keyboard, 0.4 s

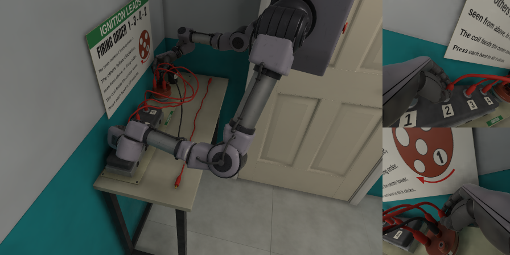R -163 701 1165, -22 55 -81, -97 -1 26, 9, tips 14 34 124, 21 59 126, 5 57 125, -12 43 55, -28 41 51. L -250 720 764, 22 56 80, 97 0 -26, 9, tips 13 -33 124, 21 -59 126, 5 -57 125, -12 -43 56, -28 -41 51. Base. Camera 1647, 0 68 74, 100 -1 0

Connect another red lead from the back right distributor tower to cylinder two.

R> f2 x9 L> f1 x9 thumb -1 -3 -3 index 0 1 -1
